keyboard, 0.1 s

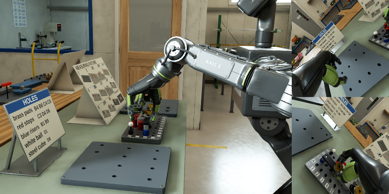R 18 311 1116, 0 100 0, -99 0 -15, 35, tips 15 22 124, 24 72 125, 6 72 125, -10 40 66, -21 39 59. L -6 243 797, 0 100 0, 95 0 -32, 28, tips 15 -17 124, 15 -77 125, 6 -43 75, -10 -40 66, -22 -39 60. Base. Camera 399, 0 22 97, 100 -2 0

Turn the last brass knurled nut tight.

R> q10 x1
